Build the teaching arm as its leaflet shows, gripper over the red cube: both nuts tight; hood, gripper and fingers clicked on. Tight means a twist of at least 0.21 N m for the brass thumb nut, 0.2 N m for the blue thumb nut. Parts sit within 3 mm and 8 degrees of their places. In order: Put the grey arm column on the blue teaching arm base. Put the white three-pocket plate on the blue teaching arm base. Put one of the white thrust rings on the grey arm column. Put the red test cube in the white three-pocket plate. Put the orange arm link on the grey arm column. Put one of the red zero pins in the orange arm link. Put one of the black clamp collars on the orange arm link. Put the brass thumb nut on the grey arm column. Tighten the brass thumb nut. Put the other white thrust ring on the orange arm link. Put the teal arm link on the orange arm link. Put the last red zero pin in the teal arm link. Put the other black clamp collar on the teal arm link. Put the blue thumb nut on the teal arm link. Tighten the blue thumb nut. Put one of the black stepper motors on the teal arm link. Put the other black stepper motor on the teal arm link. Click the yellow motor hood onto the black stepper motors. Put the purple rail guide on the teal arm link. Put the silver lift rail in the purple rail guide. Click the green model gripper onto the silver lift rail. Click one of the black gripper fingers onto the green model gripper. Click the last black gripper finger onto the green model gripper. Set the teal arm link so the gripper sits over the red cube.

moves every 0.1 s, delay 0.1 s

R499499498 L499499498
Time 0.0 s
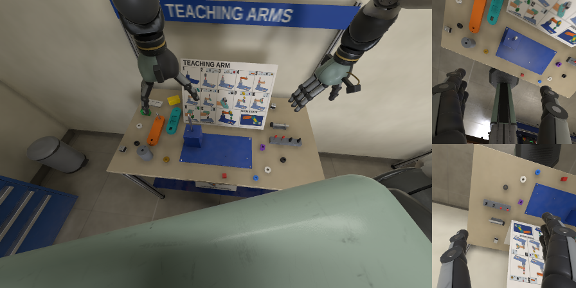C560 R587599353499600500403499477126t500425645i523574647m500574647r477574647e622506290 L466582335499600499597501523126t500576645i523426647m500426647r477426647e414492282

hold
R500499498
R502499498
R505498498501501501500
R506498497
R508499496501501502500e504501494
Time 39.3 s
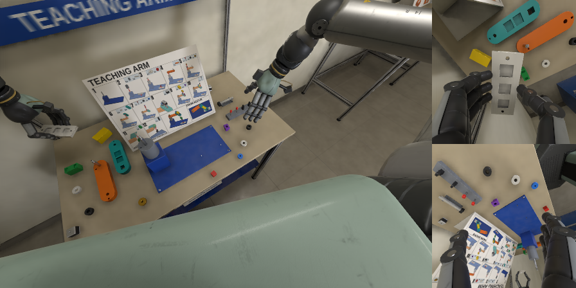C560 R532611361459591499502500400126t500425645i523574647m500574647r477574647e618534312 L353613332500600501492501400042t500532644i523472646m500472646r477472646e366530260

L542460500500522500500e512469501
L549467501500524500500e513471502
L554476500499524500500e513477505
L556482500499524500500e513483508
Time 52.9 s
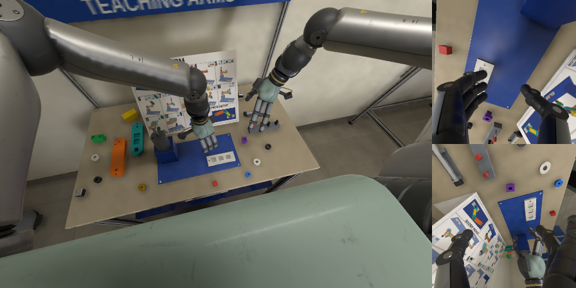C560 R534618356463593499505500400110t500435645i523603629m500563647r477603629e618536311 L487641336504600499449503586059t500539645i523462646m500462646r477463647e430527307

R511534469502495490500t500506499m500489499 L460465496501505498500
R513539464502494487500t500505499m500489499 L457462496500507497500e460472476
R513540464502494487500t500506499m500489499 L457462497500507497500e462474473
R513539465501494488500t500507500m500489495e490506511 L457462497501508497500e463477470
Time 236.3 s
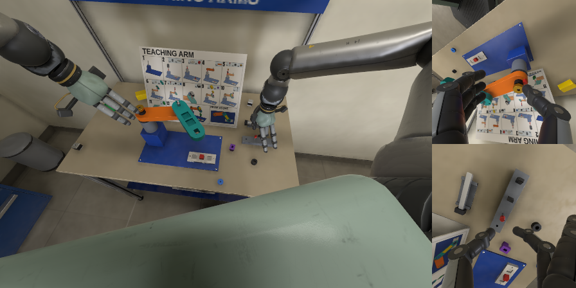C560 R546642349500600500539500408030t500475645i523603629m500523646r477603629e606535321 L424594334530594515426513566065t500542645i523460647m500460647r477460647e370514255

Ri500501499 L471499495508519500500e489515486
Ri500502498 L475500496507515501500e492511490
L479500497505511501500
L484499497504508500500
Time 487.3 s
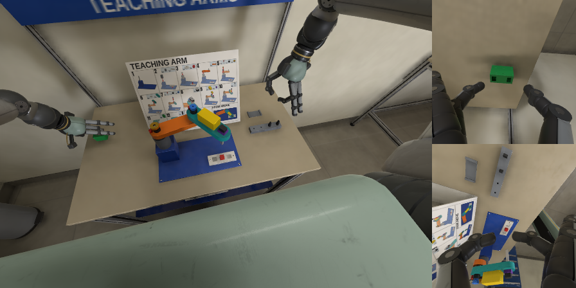C560 R556605363478596484560500420025t500478628i523601631m500520630r477603629e613523312 L353649351493594533402500479069t500545645i523397629m500458646r477397629e363548259

hold
L501502500
L502506502
L503512504
L503516505500501500500
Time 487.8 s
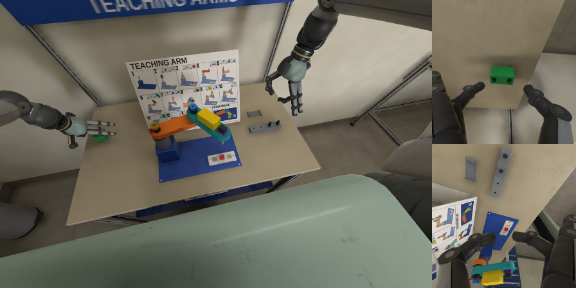C560 R556605363478596484560500420025t500478628i523601631m500520630r477603629e613523312 L354651351493594533402500479069t500545645i523397629m500458646r477397629e364549260

L502516504
L501512503
L500508502
L500505502
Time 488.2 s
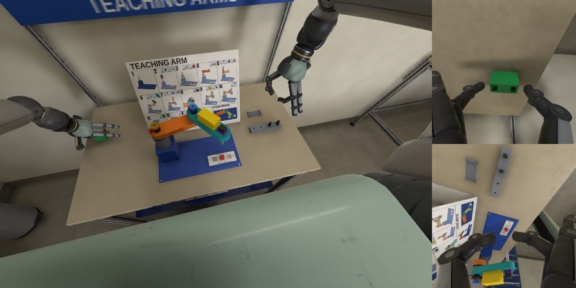C560 R556605363478596484560500420025t500478628i523601631m500520630r477603629e613523312 L354658353493594533402500480069t500545645i523397629m500458646r477397629e366553263

L500503500
hold
hold
Lt500498500m500502500
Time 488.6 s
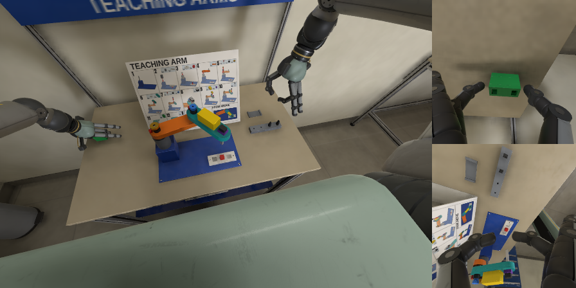C560 R556605363478596484560500420025t500478628i523601631m500520630r477603629e613523312 L354660354493594533402500480069t500545645i523397629m500458646r477397629e366554264

Lt500495500m500505500
hold
Lt500495500m500505500
Lt500495500m500505500
Lt500495500m500505500
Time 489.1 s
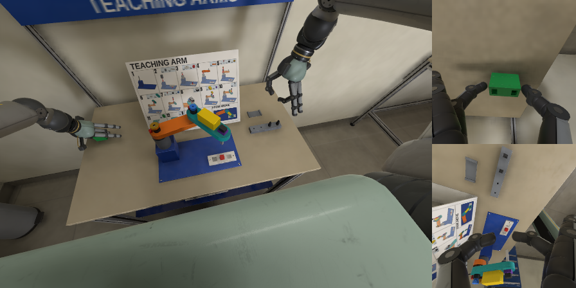C560 R556605363478596484560500420025t500478628i523601631m500520630r477603629e613523312 L354660354493594533402500480060t500540645i523397629m500463646r477397629e366554264

Lt500495500m500505500
Lt500495500m500505500
Lt500495500m500505500
Lt500500501m500501500
Lt500493499i500501501m500512498r500502502
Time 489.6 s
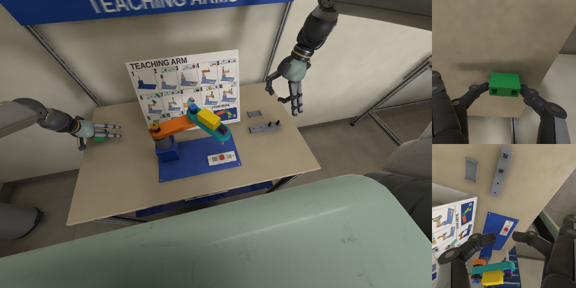C560 R556605363478596484560500420025t500478628i523601631m500520630r477603629e613523312 L354660354493594533402500480050t500535645i523397629m500468647r477397629e366554264

Lt500485496i500504504m500524493r500506505
L500498499t500477493i500507506m500533488
L500495499t500478494i500507506m500531489r500506505
L501491499t500477493i500506505m500533488r500506505
L501487499t500478494i500507505r500507505e501492500
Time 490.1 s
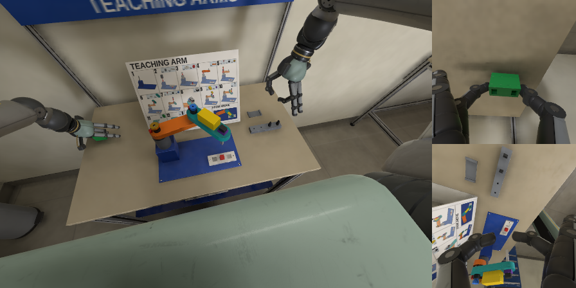C560 R556605363478596484560500420025t500478628i523601631m500520630r477603629e613523312 L354658354493594533402500480046t500533644i523404635m500470646r477404634e366554264

L500485499i500506504r500507505e500491502
L501486500i500505503r500507504
L501489499i500505503r500507504
L500493499i500506503r500507504
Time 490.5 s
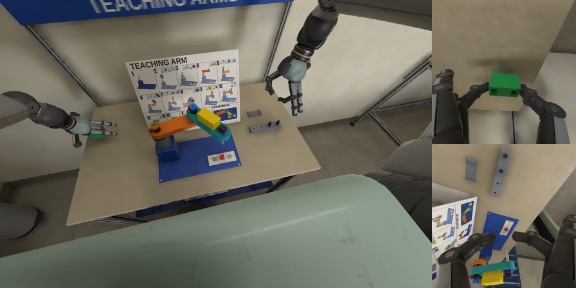C560 R556605363478596484560500420025t500478628i523601631m500520630r477603629e613523312 L354653354493594533402500480046t500533644i523411640m500470646r477412640e365550263

Li500506503r500507504
Li500505503
L501499499i500505503
Rt500500501
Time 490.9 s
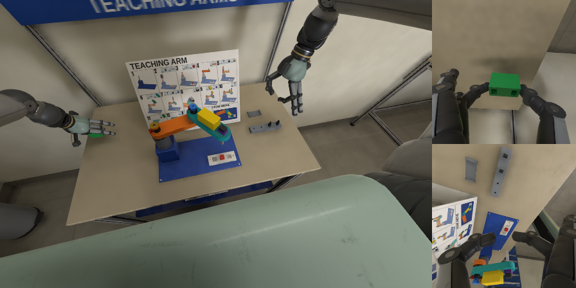C560 R556605363478596484560500420025t500478628i523601631m500520630r477603629e613523312 L354652354493594533402500480046t500533644i523417643m500470646r477419644e365549263

Rt500494507m500506506
Rt500480515m500522515
Rt500460518m500541517
Rt500458512m500546510
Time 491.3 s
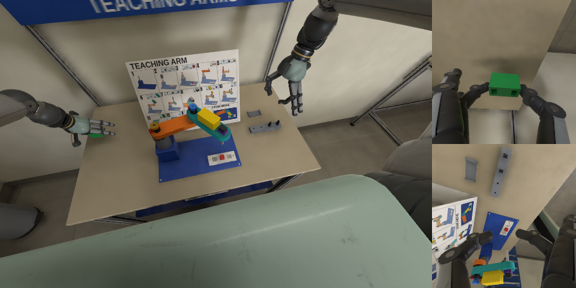C560 R556605363478596484560500420048t500468639i523601631m500533641r477603629e613523312 L354652354493594533402500480046t500533644i523420645m500470646r477420644e365549263

Rt500468504
Rt500479497m500516498
Rt500489497
hold
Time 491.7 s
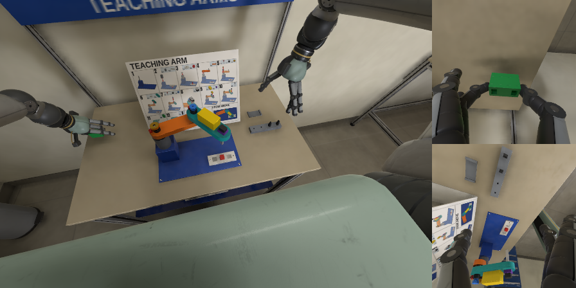C560 R556605363478596484560500420126t500429646i523601631m500573647r477603629e613523312 L354652354493594533402500480046t500533644i523420645m500470646r477420644e365549263

R500500499t500500499i500502498m500499499
R496501500500501501500t500505500m500495500 L504497497500502501500
R491502501500502502500t500508500m500492500 L509494493499505502500
R484503502501503504500t500510500m500491500 L514491489498508503500
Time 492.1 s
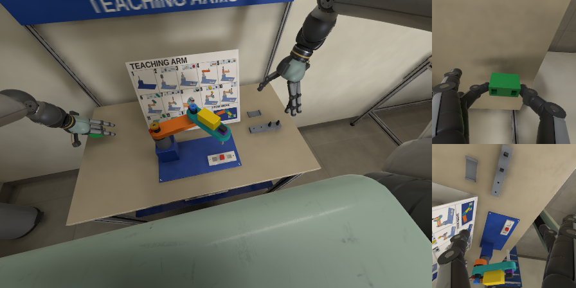C560 R555606363477596484559501419123t500429645i523600631m500570647r477603629e613523312 L355651353493594533402499482046t500533644i523420645m500470646r477420644e365549262

R478505503501505506500t500510499m500490499 L519489486497510504500
R473507503501507508500t500508499m500490499 L525486483496514505500
R469509500502508511500t500506500m500489500 L530484480495519506500
R468511487502510514500t500505500m500489500e519519489 L534482477493524507500e498492494
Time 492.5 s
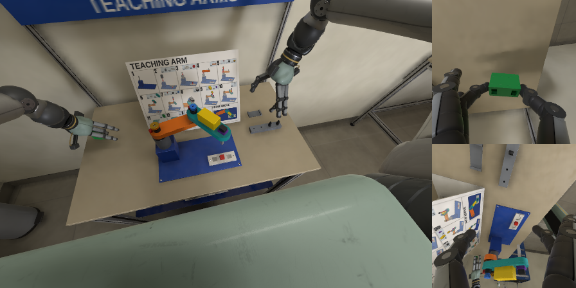C560 R544608365466593487552507415100t500440645i523600632m500557646r477603629e613527314 L365646347492595530400492501046t500533644i523420645m500470646r477420644e364545259

R470511473502512516500t500506500m500489500 L537479474492528508500
R475509462501513518500t500507500m500488500 L539478473491531508500
R481508457500513519500t500508500m500488500 L540478473490533508500
R484507457500513520500t500509500m500488500 L540479474490534507500
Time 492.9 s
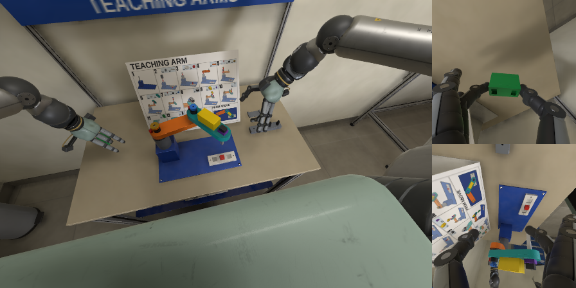C560 R530613353444582497533518407081t500446645i523600632m500544647r477603629e624538305 L381638336492597522412483545046t500533644i523420645m500470646r477420644e363541256

R486507457499513520500t500509500m500489500 L538480475490534506500e508482511
R488507456498512521500t500509499m500495500 L536480476490535506500e509480512
R489506456498511521500t500509499m500496500 L535481477490535505500e512478515
R489506455498510521500t500509500 L534482477490535504500e513478515
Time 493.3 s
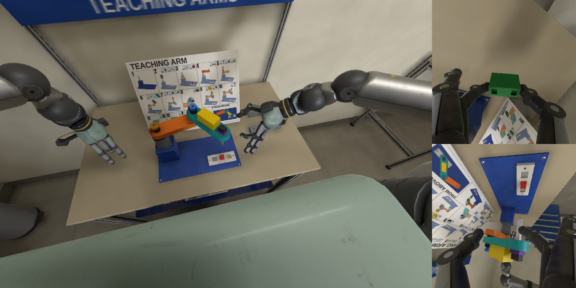C560 R524616335422563507508522403061t500455645i523600632m500533647r477603629e637550286 L396629326491599512449485585046t500533644i523420645m500470646r477420644e365533259

R489507455498510521500t500509500m500498500 L534482477490535503500e514480515
R489507454497509521500t500501500m500497500e508503473 L534483477489535502500
R488507452496508521500t500506499i500501499m500489498r500497503 L535484478489535501500
R487508451496508521500t500502500i500503498m500499500r500500501 L537487481490535500500e520481520
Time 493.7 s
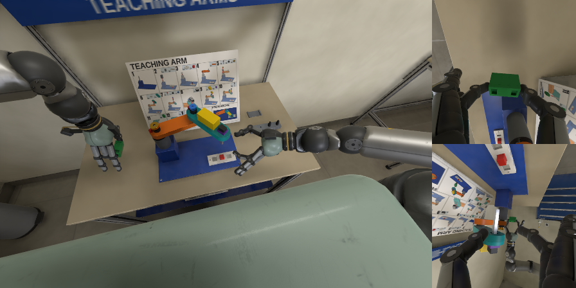C560 R519618316409537517488517402051t500462645i523600632m500531647r477603629e642554269 L411622316490600502501498600046t500533644i523420645m500470646r477420644e370524265

R486508453497507521500t500505500m500502500 L538490481490535499500e524481522
R487510457497506519500 L540492482489534498500
R487512461498505516500e482537543 L541495484489534497500
R484513467498503513500r500502498e479547532 L543498485490535497500
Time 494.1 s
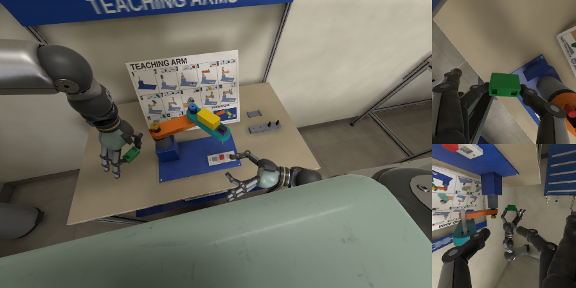C560 R513622297404511525475505403046t500466645i523602630m500530646r477601631e639560278 L428618308490599491551513585046t500533644i523420645m500470646r477420644e380517274

R480513473498502510500r500502498e478550521 L544499485490535496500
R477510485499502506500e482541512 L546500485490534494500
R476505496e485529507 L546502487490533493500
R480502500e490517505 L548504488490533493500
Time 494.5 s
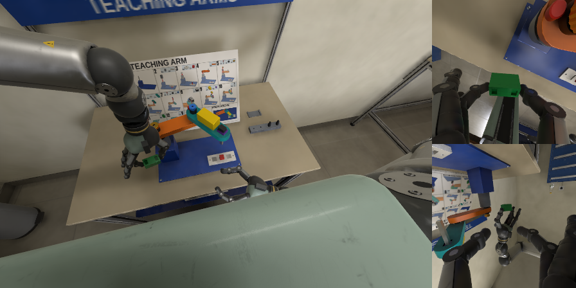C560 R504627288404499528472500404046t500467645i523602629m500531646r477601631e631579288 L448618302489598482588518544046t500533644i523420645m500470646r477420644e394514286

R487501502e495509502 L547505489490531493500
R494500501 L545505489491528493500
L541504489493524493500
L536504490494519494500
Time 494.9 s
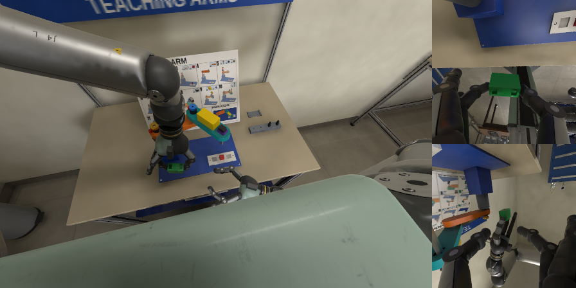C560 R499627288404499528472500404046t500467645i523602629m500531646r477601631e627585289 L469620297488595473599512498046t500533644i523420645m500470646r477420644e412515297

L531504491495516494500
L525503494496513495500
L520502494497510496500
R499499499 L516501495498506497500
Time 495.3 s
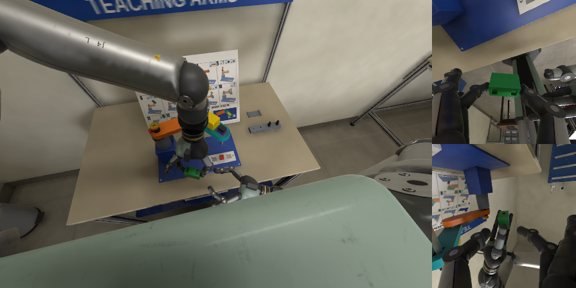C560 R499627288404500528472500404046t500467645i523602629m500531646r477601631e627585289 L482622294489594468597503475046t500533644i523420645m500470646r477420644e424518303

R499499499 L511500497499504498500
L504500498
L500500498
hold
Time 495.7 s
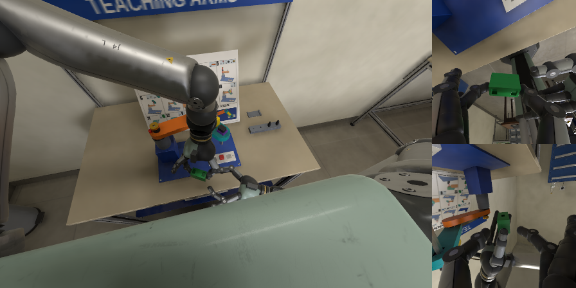C560 R499627289404500528472500404046t500467645i523602629m500531646r477601631e627585289 L486623293489594467595501470046t500533644i523420645m500470646r477420644e428519304

hold
hold
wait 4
L498499499
hold
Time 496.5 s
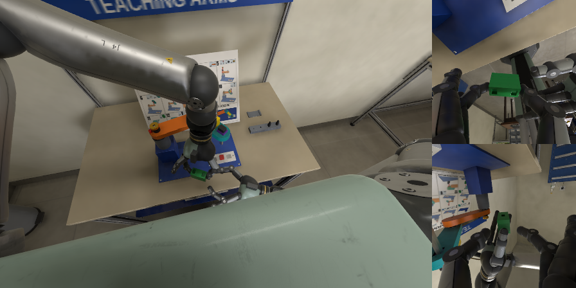C560 R499627289404500528472500404046t500467645i523602629m500531646r477601631e627585289 L486623294489594467595501470046t500533644i523420645m500470646r477420644e428519304

hold
L499500498
hold
R498499499t500502500m500499500r500502498
R495499500t500503500m500496500 L499499499
R490499502t500510498i500496504m500486497r500499500e497506501
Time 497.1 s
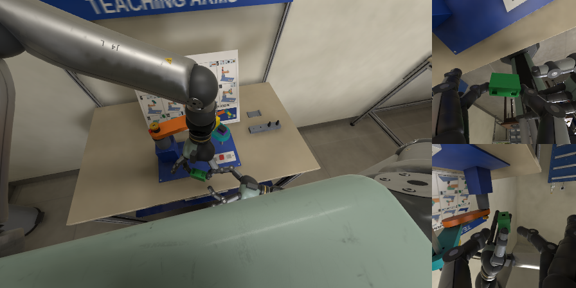C560 R499627289404500528472500404046t500467645i523602629m500531646r477601631e627585289 L486623293489594467595501470046t500533644i523420645m500470646r477420644e428519304

R484499504500500499500t500501500i500500501m500498500r500502498e494511501
R479498505500501498500m500502501r500504496e490513505
R480498504t500497501i500501499r500503498
R483499504m500504501
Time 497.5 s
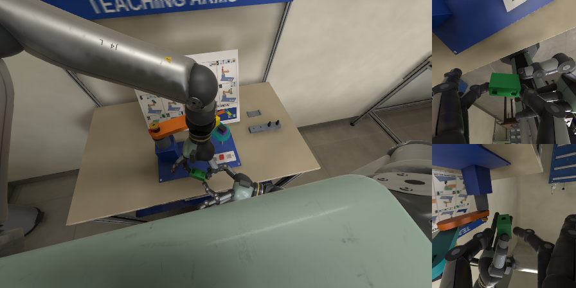C560 R493627290404501529471500404037t500471644i523601630m500525646r477599633e624589290 L485622293489594467595501470046t500533644i523420645m500470646r477420644e428519304

R488500503i500502498r500504496
R491499501r500503497
R495499500r500502498
hold
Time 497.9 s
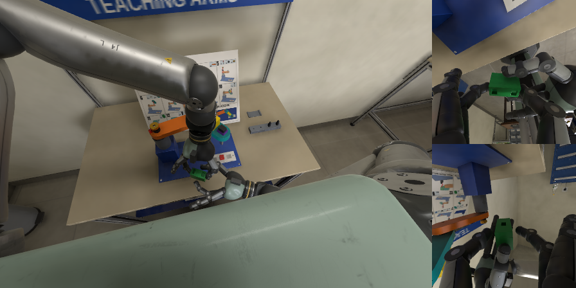C560 R487627292404501529471500404042t500470645i523601631m500529647r477602630e620593293 L486623293489594467595501470046t500533644i523420645m500470646r477420644e428519304

hold
Rt500502500i500502498m500498500
Rt500505500m500495500
Rm500495500
Rt500505500m500495500
Rt500505500m500495500
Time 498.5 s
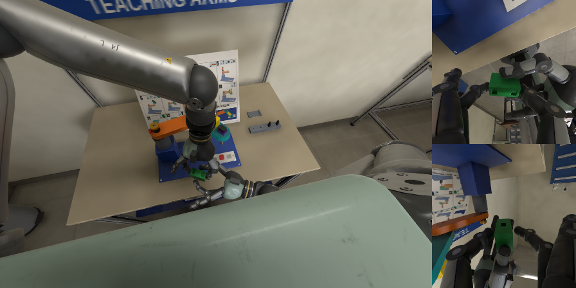C560 R487627292404501529471500404035t500473645i523600631m500525647r477602629e620593293 L486623293489594467595501470046t500533644i523420645m500470646r477420644e428519304

Rt500505500m500495500
Rt500505500m500495500
Rt500505500m500495500
Rt500505500m500499500
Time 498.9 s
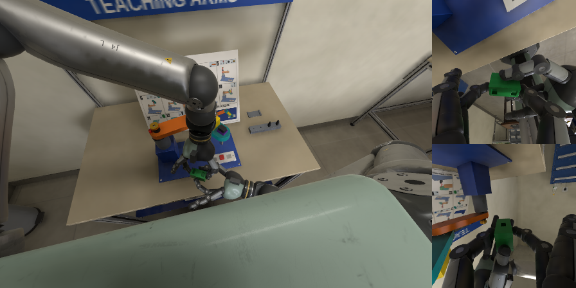C560 R487627292404501529471500404024t500478645i523600631m500520647r477602629e620593293 L486623293489594467595501470046t500533644i523420645m500470646r477420644e428519304

Rt500504498i500502498m500492497r500499501
Rt500512496i500499500m500480492r500495504
Rt500519492i500496503m500469485r500494505
Rt500520491i500494505m500469484r500494505
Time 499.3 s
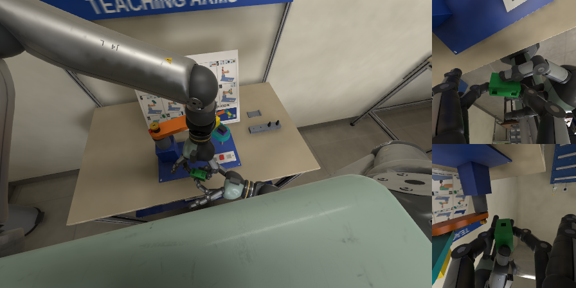C560 R487627292404501529471500404021t500480645i523598633m500518646r477600631e620593293 L486623293489594467595500470046t500533644i523420645m500470646r477420644e428519304

Rt500521491i500495504m500468484r500494505
Ri500497502r500494505
Ri500497502r500493505
Rr500493504
